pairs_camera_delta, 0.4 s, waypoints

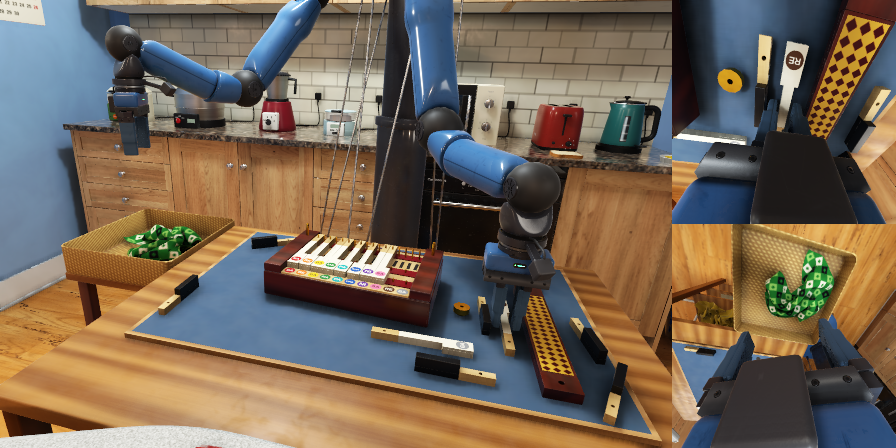R -470 -184 997, -3 94 34, -15 -34 93, 94. L 281 156 694, -3 94 34, 97 12 -23, 21. Base. Camera 401, 3 -94 -33

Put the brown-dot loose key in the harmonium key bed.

R: position x=+0 y=+0 z=+0 | L: position x=+0 y=+0 z=+0 rotation rx=+0.1 ry=+0.1 rz=-0.4 grip=-14 | base forward=+0 left=+0 turn_left=+0.0
